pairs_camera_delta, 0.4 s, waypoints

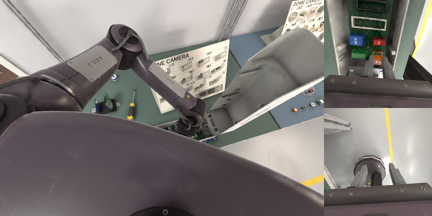R 525 399 428, 0 41 91, 18 90 -41, 50. L 95 148 701, 0 41 91, 28 88 -39, 19. Base. Head 20 66. Camera 1608, 0 -41 -91

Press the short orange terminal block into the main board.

R: position x=+0 y=+0 z=+0 | L: position x=+0 y=+3 z=+7 rotation rx=+0.0 ry=+0.1 rz=+0.0 grip=-9 | base forward=+0 left=+0 turn_left=+0.0
